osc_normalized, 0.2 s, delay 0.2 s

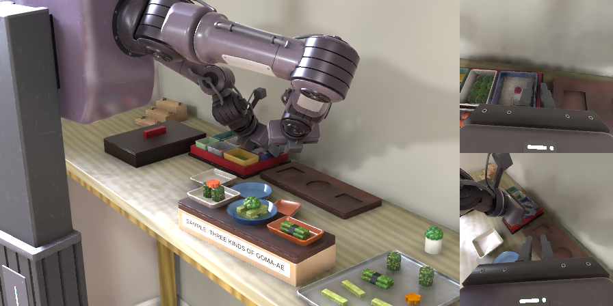R 476 -188 118, 54 56 -62, 72 -70 0, 17. L 574 -62 47, 70 -6 -71, -15 -99 -6, 17. Base. Camera -832 -1171 733, 70 62 -36, 66 -75 -3

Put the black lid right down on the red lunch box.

[0.000, 0.000, 0.000, 0.000, 0.000, 0.000, 0.69, -0.057, 0.032, 0.086, 0.000, 0.000, 0.000, 0.69, 0.000, 0.000, 0.000]
